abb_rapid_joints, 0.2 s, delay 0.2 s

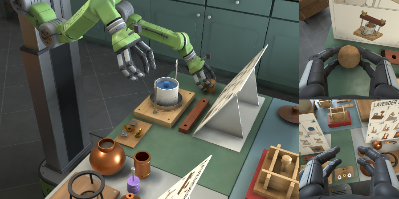R joints 9 -31 73 89 36 -110 125, 545 -264 1140, 64 -8 -77, -13 -99 -1, 42, tips 18 -29 147, 18 29 147, -18 29 146, -18 -29 147. L joints 5 -13 44 49 9 -46 106, 613 252 838, 64 9 -76, 13 -99 0, 39, tips 19 27 146, 18 -28 146, -18 -29 146, -18 29 146. Torso joints 825. Base. Camera 1012 -1087 1676, -39 73 -56, 88 48 1
T_ROB_R: MoveAbsJ [8.5,-31.4,72.6,89.0,36.2,-109.7,125.0], vmax, fine, tool0;
T_ROB_R: g_MoveTo 42.4;
T_ROB_R: Set_thumb [18.4,-29.2,146.5];
T_ROB_R: Set_index [18.4,29.2,146.6];
T_ROB_R: Set_middle [-18.4,28.8,146.3];
T_ROB_R: Set_ring [-18.4,-29.1,147.0];
T_ROB_L: MoveAbsJ [5.1,-13.1,43.8,49.1,9.2,-46.0,105.9], vmax, fine, tool0;
T_ROB_L: g_MoveTo 38.6;
T_ROB_L: Set_thumb [19.2,26.8,145.7];
T_ROB_L: Set_index [18.4,-27.9,145.6];
T_ROB_L: Set_middle [-18.4,-28.7,146.0];
T_ROB_L: Set_ring [-18.4,29.1,145.9];
Set_torso [824.5];
Set_base [0.0,0.0,0.0];

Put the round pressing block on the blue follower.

T_ROB_R: Set_thumb [18.4,-29.3,146.5];
T_ROB_R: Set_middle [-18.4,28.9,146.2];
T_ROB_R: Set_ring [-18.4,-29.2,146.9];
T_ROB_L: MoveAbsJ [5.1,-14.3,45.4,50.3,9.9,-48.0,106.3], vmax, fine, tool0;
T_ROB_L: g_MoveTo 23.7;
T_ROB_L: Set_thumb [18.8,13.8,141.5];
T_ROB_L: Set_index [18.4,-8.4,139.4];
T_ROB_L: Set_middle [-18.4,-7.7,139.4];
T_ROB_L: Set_ring [-18.4,7.8,139.4];
